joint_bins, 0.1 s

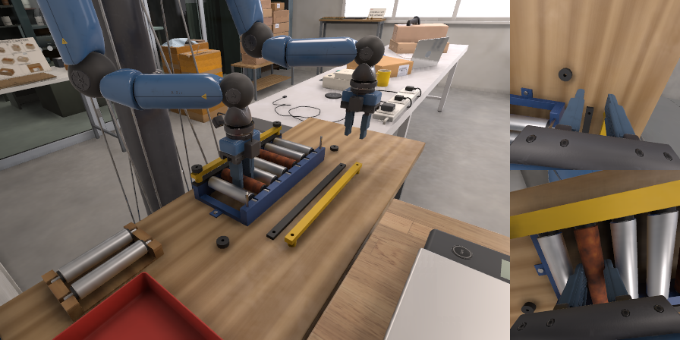R joints -30 -4 94 0 -90 31, 365 -51 45, 0 0 -100, 2 100 0, 30. L joints 10 15 79 0 -93 -101, 520 289 84, 0 0 -100, 100 -2 0, 34. Torso joints 845. Base. Camera 766 -497 435, -54 66 -52, 79 61 -4

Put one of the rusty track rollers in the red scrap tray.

126 125 133 125 131 131 50 128 128 128 128 128 128 94 128 128 128 128
